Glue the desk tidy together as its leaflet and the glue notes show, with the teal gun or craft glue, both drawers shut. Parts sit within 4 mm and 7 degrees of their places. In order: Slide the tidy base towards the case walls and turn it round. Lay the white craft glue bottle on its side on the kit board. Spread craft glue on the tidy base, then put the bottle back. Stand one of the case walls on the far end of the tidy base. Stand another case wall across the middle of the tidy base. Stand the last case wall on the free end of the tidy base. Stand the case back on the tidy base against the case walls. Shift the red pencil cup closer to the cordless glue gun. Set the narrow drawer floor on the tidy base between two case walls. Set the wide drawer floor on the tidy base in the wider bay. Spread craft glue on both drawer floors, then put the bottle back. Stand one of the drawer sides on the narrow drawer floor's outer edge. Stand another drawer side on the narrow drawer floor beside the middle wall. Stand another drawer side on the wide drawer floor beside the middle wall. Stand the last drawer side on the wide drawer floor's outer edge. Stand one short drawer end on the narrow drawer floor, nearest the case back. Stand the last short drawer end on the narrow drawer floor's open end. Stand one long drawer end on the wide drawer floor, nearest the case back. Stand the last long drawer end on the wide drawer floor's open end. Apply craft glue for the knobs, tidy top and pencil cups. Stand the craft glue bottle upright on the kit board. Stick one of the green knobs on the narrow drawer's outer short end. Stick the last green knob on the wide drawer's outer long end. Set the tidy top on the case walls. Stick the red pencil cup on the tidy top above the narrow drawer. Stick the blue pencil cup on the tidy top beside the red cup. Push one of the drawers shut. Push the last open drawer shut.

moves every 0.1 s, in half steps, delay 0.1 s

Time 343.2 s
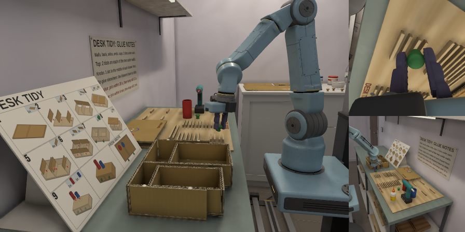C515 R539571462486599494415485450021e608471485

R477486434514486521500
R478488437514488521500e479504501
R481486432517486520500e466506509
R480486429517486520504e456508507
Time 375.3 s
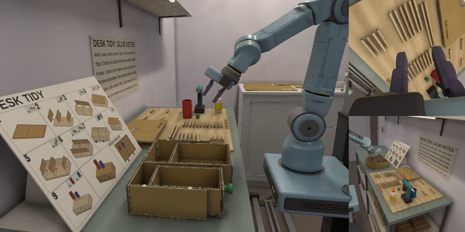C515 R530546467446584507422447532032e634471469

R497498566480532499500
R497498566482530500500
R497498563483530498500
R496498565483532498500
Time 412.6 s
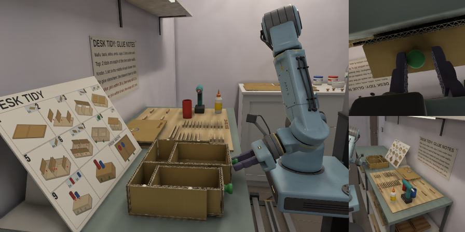C515 R537578406411544511487499401031e579485444

R500500504
R501500507
hold
hold
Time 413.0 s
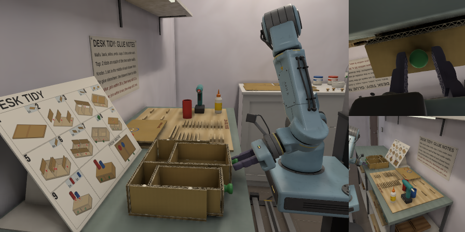C515 R537578407411544511487499401031e579485444

hold
R516492499
R533482497500500500531
R534472499
R517466506498504499500
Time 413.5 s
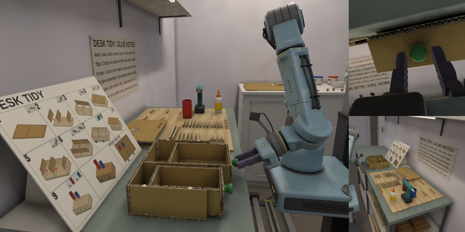C515 R541576407411544511488499401033e582483445

R494462524491510495500
R476460542485516494500
R463468555480522492500
R456478563476524490500
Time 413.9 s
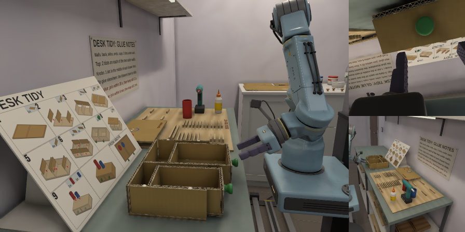C515 R540567412413547514481493402062e590477453

R455486567475526492500
R456492567475526492500
R455498565474526489500
R456498567474526489500
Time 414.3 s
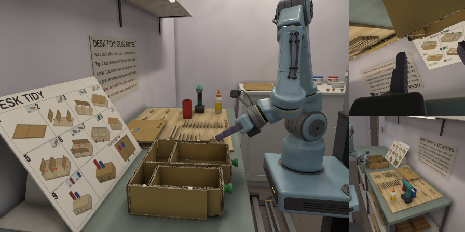C515 R531564426420556521461478410062e597474464

R457500566475526492500
R455502567475526492500
R455504567475526492500
R456506567475526492500
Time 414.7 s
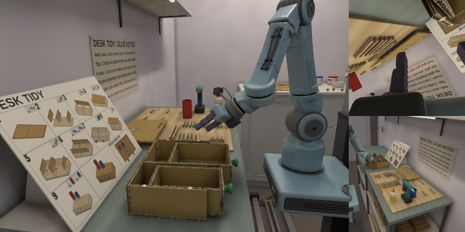C515 R521564440429566524443465426062e599473469

R455506565475524492500
R455508565476526490500
R455508567474526489500
R456510563473526491500e471508535
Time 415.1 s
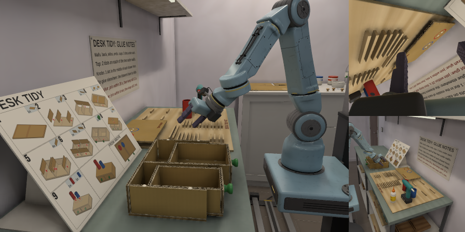C515 R511566456439575524427457447062e596473474

R456508563475526492500e468510540
R455510565475526492500
R456510563475526492500
R455512565475526492500
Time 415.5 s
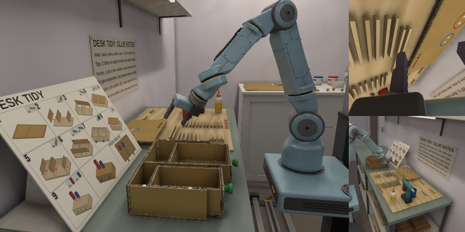C515 R501568470448583519416455471062e590475482

R455512565476526490500
R457512561476524490500
R458512559475524492500
R463512555479522493500
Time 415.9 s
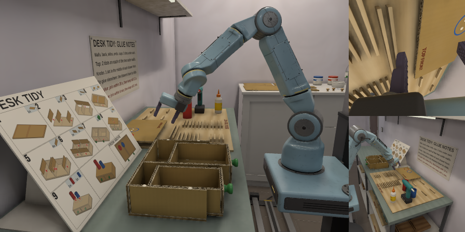C515 R492570484458590512409458497062e581480494

R470508541485516494500
R480506526488510496500
R491502513494506499500
hold
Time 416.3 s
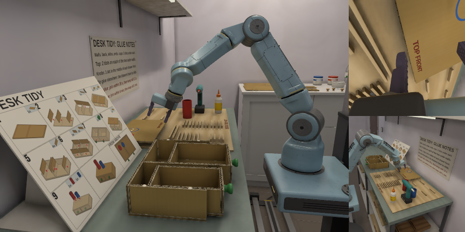C515 R485572493463593505408463514062e575485503

hold
hold
hold
R496520500
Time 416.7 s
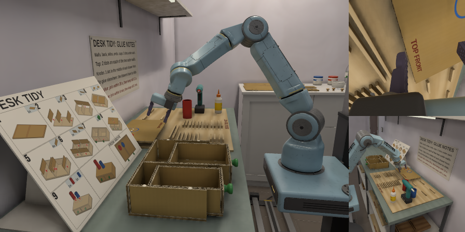C515 R485572494463593505409463515062e575486504

R493540501
R493548501
R497544501
R493530501
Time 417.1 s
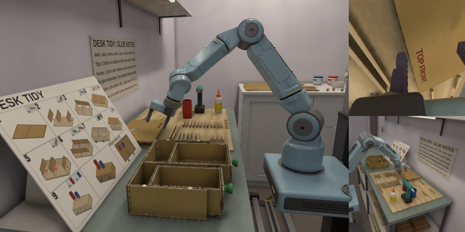C515 R484580494463593505409463515062e571488504

R486516502
hold
R496500500
R497500501500500500460
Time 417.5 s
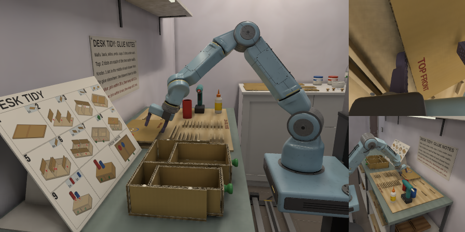C515 R482584494463593505408463515062e568490505

R498502499500500500460
R500502500500500500460
R500500500500500500460
R500500500500500500460
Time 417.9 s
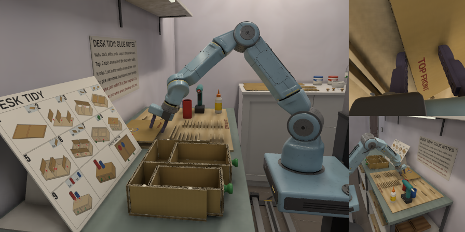C515 R482584494463593505409463515039e568490505

hold
hold
hold
hold
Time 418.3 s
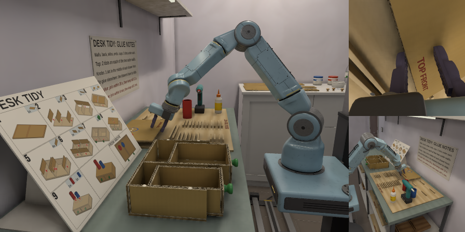C515 R482583494461592505409461515033e569490504

R503502499
R500498500499500497500
R500494500
R500490500501500498500
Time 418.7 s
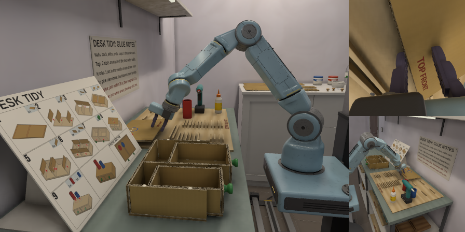C515 R481582494460591505410460515031e569489504

R500488500500500500500
R500484500499500502500
R497480501501500503500
R496478500501500503500
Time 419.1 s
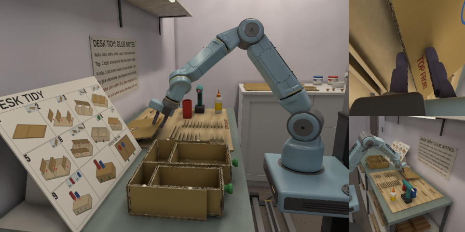C515 R481578494457590506411456515023e571488503

R493476501501500503500
R492472503500500504500
R487466503501500507500
R483462502501500507500e510496503
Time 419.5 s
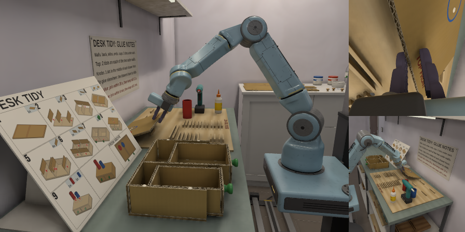C515 R479572495452588507413452514016e574486502

R479460502501500507500e507498504
R476460503502500510500e504498500
R476462503503500508500
R473462504501500507500
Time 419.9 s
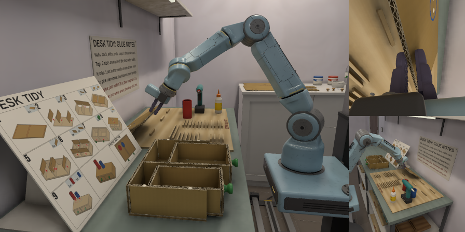C515 R474563495446584508417445514010e576485502

R470466505500500509500
R471468503502500510500
R488466501
R513462497
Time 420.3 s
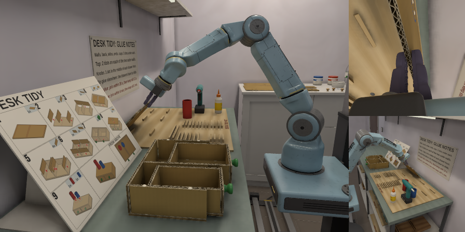C515 R468555496441580509421440513006e575485502

R541458494500500504500
R561460491500500509500
R579462487503500513500
R589468485503500513500
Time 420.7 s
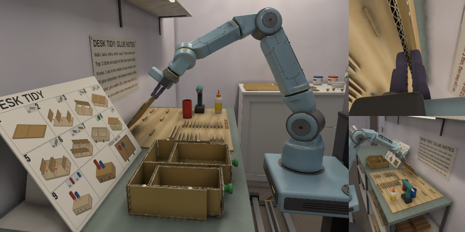C515 R479546495437577509424436513006e585479498

R582476486503500513500
R569480488501500512500
R557482489500500509500
R545486492502500505500
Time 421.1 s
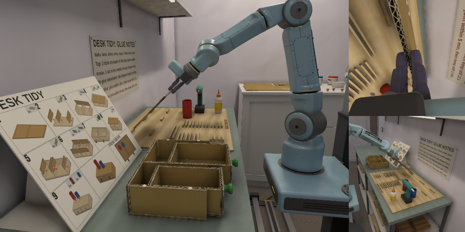C515 R496540492430570510431429512006e605472486

R524492488501500503500
R504496475
R487496460
R479496444499500497500
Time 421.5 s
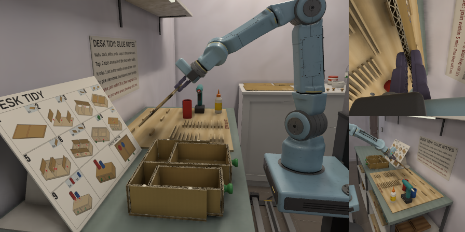C515 R500538487428569510432427512006e612470477

R477494434500500496500
R476494420500500496500
R474496406499500497500
R479496401499500497500
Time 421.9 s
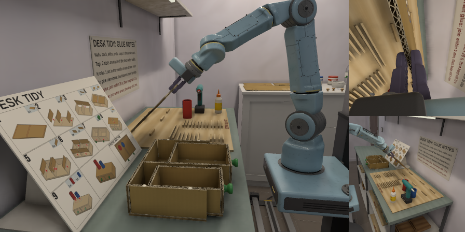C515 R494537471431571510430430512006e606471481

R484496400
R493498400499500502500
R502502395500500504500
R512504398501498507500
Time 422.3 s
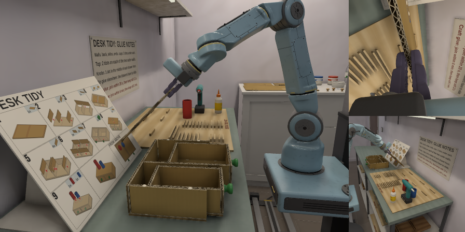C515 R491537449431572510429430512006e596473481

R520508400502498510500
R526512405502500514500
R532514406502500517500
R540518408502500521500
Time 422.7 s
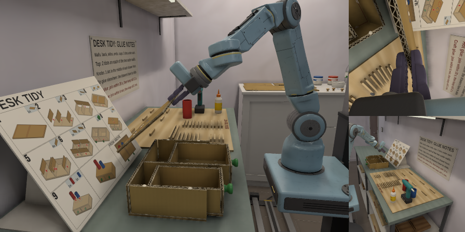C515 R496539427425565511436424511006e591475474

R546522416503500524500
R549526417504500527500e471514456
R550528420504500527500
R548530428504500527500
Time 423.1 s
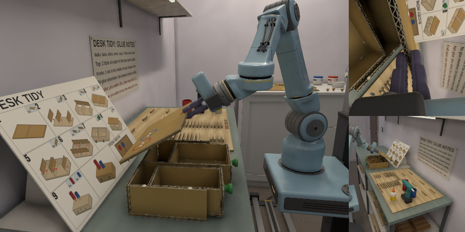C515 R506545408414550513451413508006e586477465

R547528439504500527500
R538524452504500522500
R524516470503500515500
R510510485500500509500
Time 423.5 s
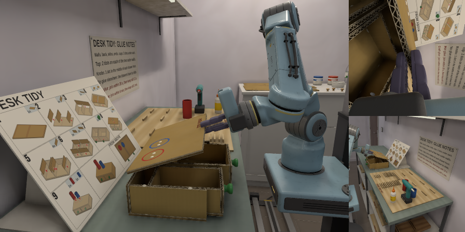C515 R516550396407533514468405505006e580482450

hold
R500500500
hold
hold
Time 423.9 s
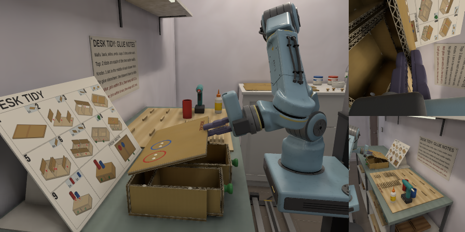C515 R516551395406531514469405506006e580483449

hold
R497512501501500503500
R497524501502500505500
R498532499503500508500
R498530499
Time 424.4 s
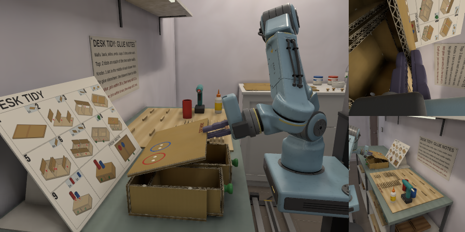C515 R516554395406529514471404505006e578484447

R498524499500500504500
R500518500501500503500
R502510501
R499502502500500500516
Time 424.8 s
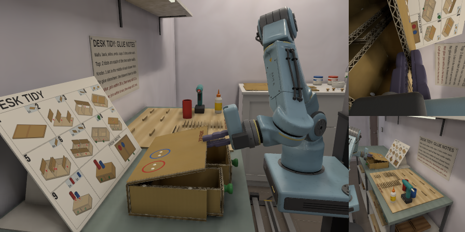C515 R516559395405526515474403504006e576487444

hold
R500500500
hold
R501502498
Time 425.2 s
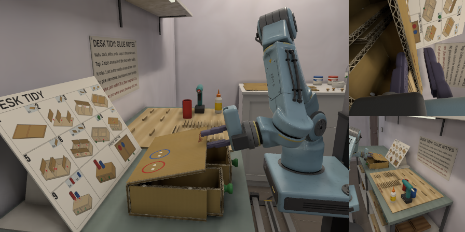C515 R516559395404526515475403504022e575487444

R503510499500500496500
R504518500499500488500
R504524500498500486500
R504524500497500485500
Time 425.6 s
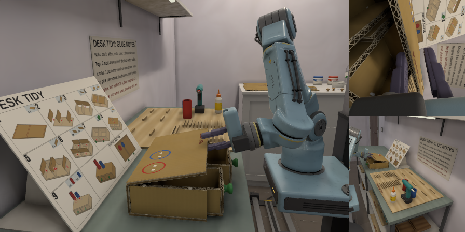C515 R516561395406530514471405505022e575487444

R503522499498500486500
R502518501498500490500
R503516499497500492500
R503512499499500493500
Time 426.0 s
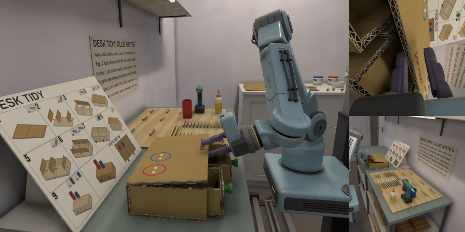C515 R517566395409539514462408506022e572488445

R500512500499500493500
R500512500499500493500
R500510500499500493500
R500510500498500495500
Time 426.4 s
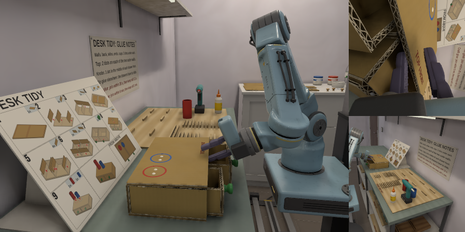C515 R517569395411544514457410507022e571489446

R500506500499500497500
hold
hold
R510494498
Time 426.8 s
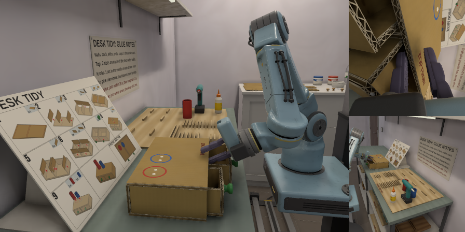C515 R517570395412546513454411508022e570489446

R521490498
R527488496e510492503
R521488498
R512492499
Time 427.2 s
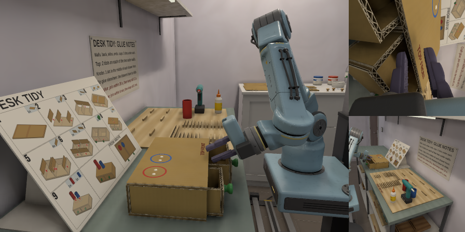C515 R521568394412546513454411508022e572488446

hold
hold
hold
R500486500
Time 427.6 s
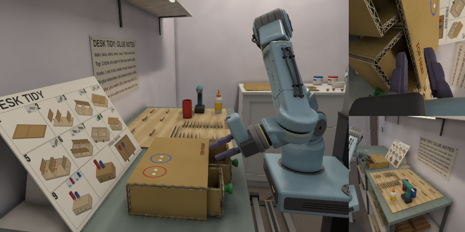C515 R522567394412546513454411507022e573487446

R498470499
R500466500
R500472500
R500482500
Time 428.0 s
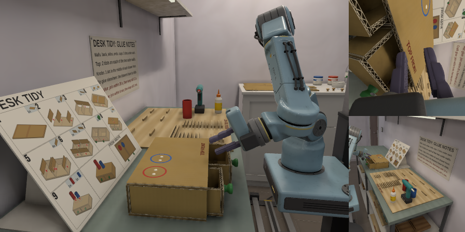C515 R522562394412546513454411507022e576485448

hold
hold
hold
B500505500
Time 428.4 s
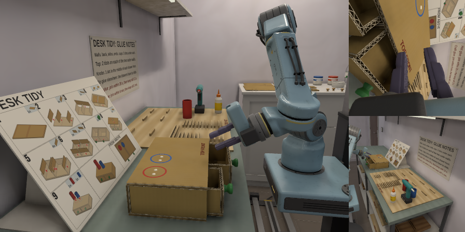C515 R522560394412546513454411508022e577484449

B500517500
B500530499
B501536499
B501532499
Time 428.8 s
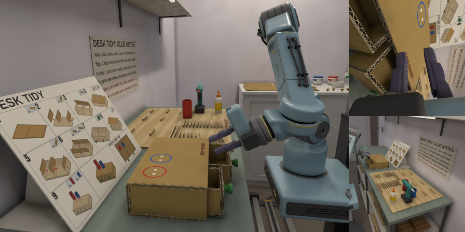C515 R521560385412546513454411508022e576484443

B500518500
hold
hold
hold
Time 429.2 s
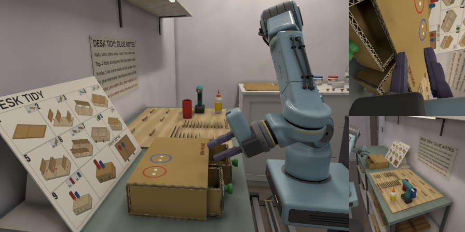C515 R519560379412546514454411508022e574484434

hold
hold
hold
R499500520500500496496
R497500546499500493500
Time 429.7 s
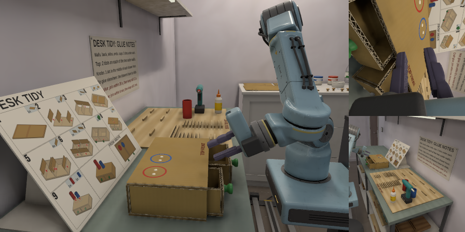C515 R519560379412546514454411508022e574484435

R495500571497500487500
R493500588498500483500
R494498600496500482500
R493498605497500480500
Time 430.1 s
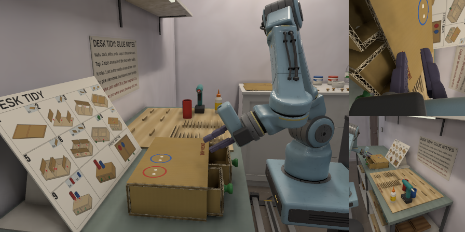C515 R518560393417554513447416509018e580479446

R493498606497502480500
R492500608497502480500
R493498606497500480500
R493498605497500480500
